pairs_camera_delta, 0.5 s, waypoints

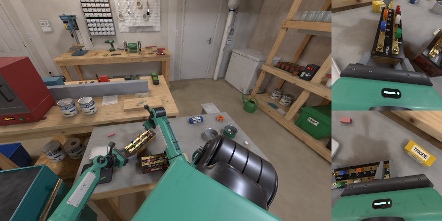R -128 120 896, -40 50 77, 60 -49 63, 14. L -221 264 806, 52 -2 85, 79 37 -48, 75. Camera 725, 0 -80 -61

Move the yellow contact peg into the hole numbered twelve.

R: position x=+0 y=-1 z=-1 rotation rx=-0.6 ry=+0.0 rz=-0.1 grip=+10 | L: position x=+0 y=+0 z=+0 rotation rx=+0.3 ry=-0.3 rz=+0.5 grip=-20
